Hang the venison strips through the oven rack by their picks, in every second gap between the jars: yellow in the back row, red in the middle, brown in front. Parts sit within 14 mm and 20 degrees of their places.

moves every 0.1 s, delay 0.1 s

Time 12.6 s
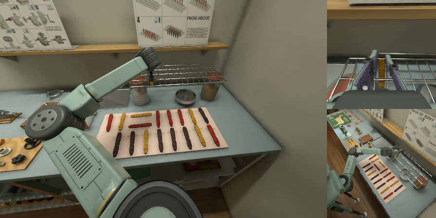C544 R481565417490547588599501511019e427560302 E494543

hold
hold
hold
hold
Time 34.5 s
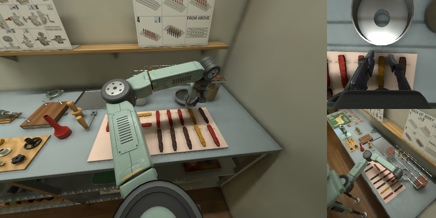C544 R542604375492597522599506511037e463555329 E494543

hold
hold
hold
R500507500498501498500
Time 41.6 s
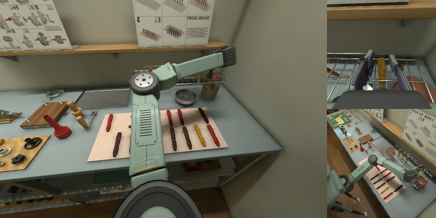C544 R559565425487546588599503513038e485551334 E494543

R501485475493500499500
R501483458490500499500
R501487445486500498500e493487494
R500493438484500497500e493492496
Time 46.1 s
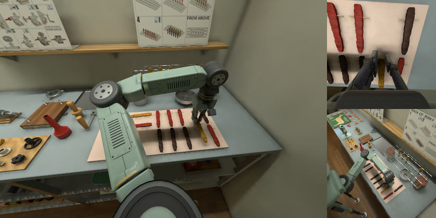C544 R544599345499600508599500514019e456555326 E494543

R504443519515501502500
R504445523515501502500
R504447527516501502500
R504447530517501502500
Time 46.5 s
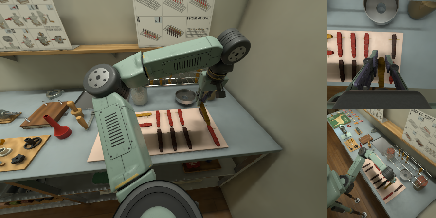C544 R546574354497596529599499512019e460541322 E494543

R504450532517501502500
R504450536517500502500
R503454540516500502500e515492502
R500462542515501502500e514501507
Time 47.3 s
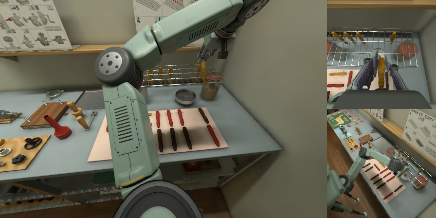C544 R547540386493576564599500511019e472530322 E494543

R499499508
R500499502
hold
hold
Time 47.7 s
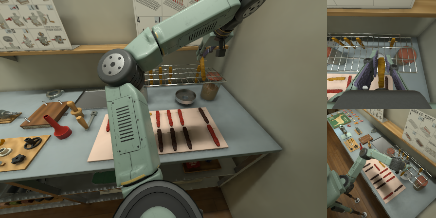C544 R547539389493574567599500511019e473532323 E494543

hold
R498498513505500501500
R496496527511500502500e499509505
R496495536515500501500e499517510
R496495542518500501500e497517509
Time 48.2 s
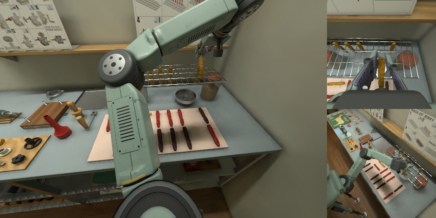C544 R546538395491569572599500511019e473533324 E494543

R495496543519500502500e497521510
R495498542519500502500e496523510
R495503542519500502500e495519507
R495509540519500502500e494519506
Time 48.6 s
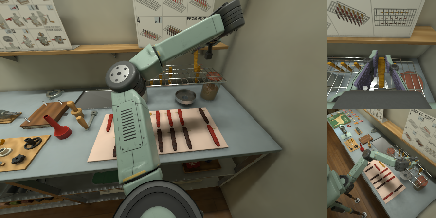C544 R544537413490548587599500512019e473542328 E494543

R497521527513501501500e491516503
R499534512e491513502
R499541502495501500500
R500543498488500499500
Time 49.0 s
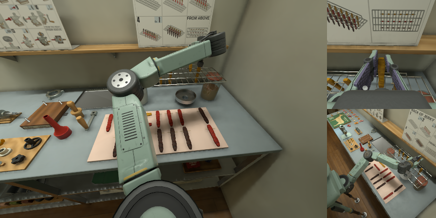C544 R543546425489531595599499511019e470548330 E494543

R500538496488500499500
R501529496491500499500
R500520496494500499500
R501513497
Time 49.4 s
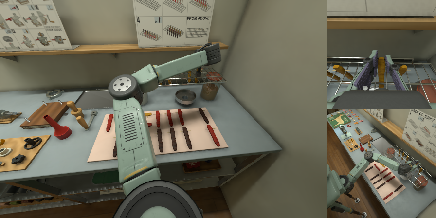C544 R543562424490545589599500511019e469553331 E494543

R500506499
hold
hold
R500500500
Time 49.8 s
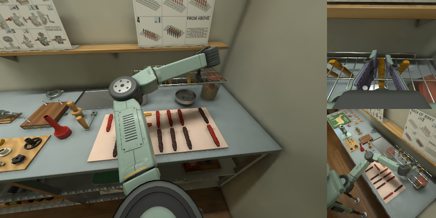C544 R543565423490547588599500511019e469554331 E494543

R500500500500500500518
hold
hold
hold
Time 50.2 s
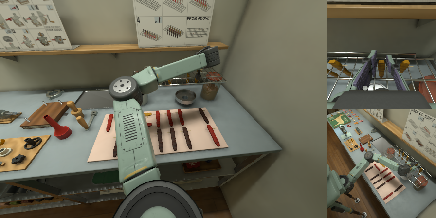C544 R543565423491547588599500511029e469554331 E494543

hold
hold
R500499498
R499492488498498497500e499498499
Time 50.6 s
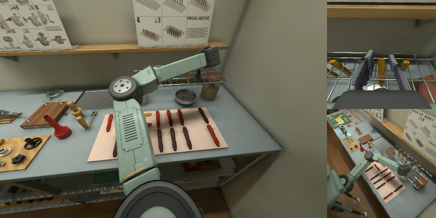C544 R543565423490547588599500511037e469554331 E494543

R498484476495496492500e496496497
R493480460493491483500e489497495
R487482449492486474500e484501494
R483486443492481468500e479501491
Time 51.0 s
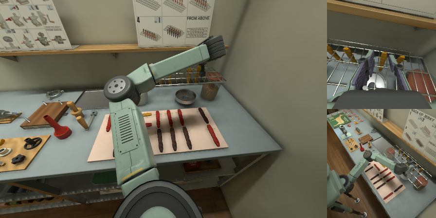C544 R541558410492555583596482521037e466553330 E494543

R480490442492477466500e474488483
R478494441491472463500e470478476
R476497440490468461500e469481474
R476501445490466462500e471488475
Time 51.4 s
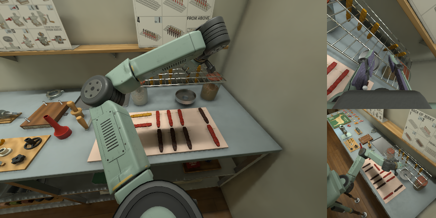C544 R532554384497568573560443556037e454549323 E494543

R476504450490464463500e470487471
R475507454489462464500e472490471
R476509459488462466500e473492470
R477512465487460467500e475499474
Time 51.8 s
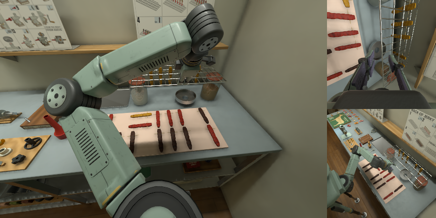C544 R521556363501579562488439578037e441544311 E494543

R477514471487458469500
R477517476487457470500e478504474
R477518480487456471500e477499466
R478518485487456474500
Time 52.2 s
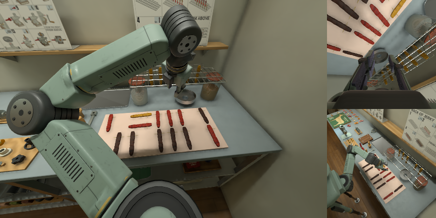C544 R511563351505588548422474556037e430545299 E494543

R478519489487455475500
R479520493487456477500
R479521496486455478500
R480522500486453479500
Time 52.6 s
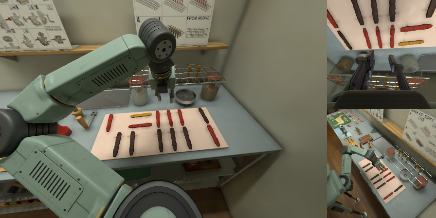C544 R502571347511593535401514494037e422548288 E494543

R480523503486453481500
R480524505485453482500
R480526508485453483500e493508488
R481529513484453485500
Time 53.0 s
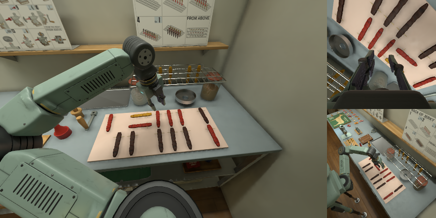C544 R493581348517596523437529428037e417550279 E494543

R480533518483453485500
R482535524486459488500
R485537528488465491500
R491529525492478495500
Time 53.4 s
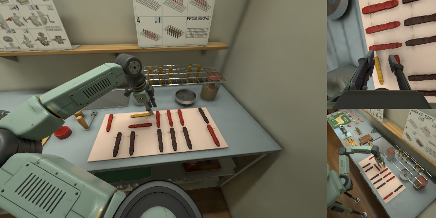C544 R485596358525596514501514401037e416554278 E494543

R495520519497489498500
R498510511500496500500
hold
hold
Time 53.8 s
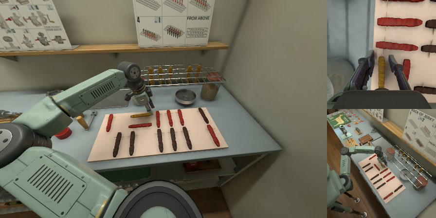C544 R483604364526596512517508402037e417556282 E494543

hold
R500500500500500500500
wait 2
R501507500
R501513500500501500500
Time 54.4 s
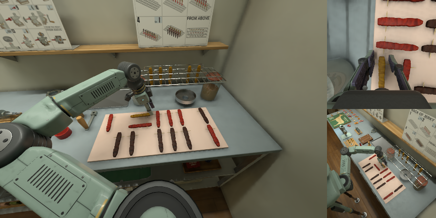C544 R483604364526596513517508402037e417556282 E494543

R500514500
R500510500
hold
R500501500
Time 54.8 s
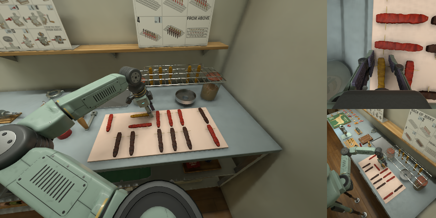C544 R483609364526596512516508402037e416558283 E494543

hold
hold
R500500500500500500473
hold
hold
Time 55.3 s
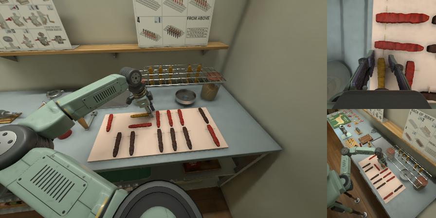C544 R483609364526596512516508402034e416559283 E494543

hold
hold
hold
hold
